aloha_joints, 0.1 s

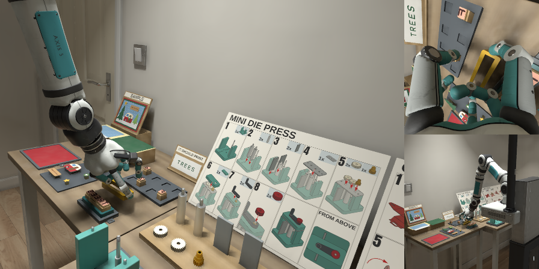R joints 13 50 115 -28 -19 -131, 620 -89 54, 53 3 -85, -72 55 -43, 71, tips 0 -49 146, 58 -17 147, -13 -17 93, -33 51 147, -46 -15 146. Torso joints 788. Base. Camera 249 -661 425, 74 60 -30, 65 -75 11
[0.225, 0.881, 2.007, -0.488, -0.324, -2.286, 0.45, 0.000, -0.049, 0.146, 0.058, -0.017, 0.147, -0.013, -0.017, 0.093, -0.033, 0.051, 0.147, -0.046, -0.015, 0.146, 0.788, 0.000, 0.000, 0.000]

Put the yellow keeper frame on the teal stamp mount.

[0.244, 0.774, 2.127, -0.495, -0.335, -2.293, 0.36, 0.000, -0.049, 0.146, 0.039, -0.006, 0.145, -0.013, -0.017, 0.093, -0.017, 0.037, 0.145, -0.046, -0.015, 0.146, 0.788, 0.000, 0.000, 0.000]
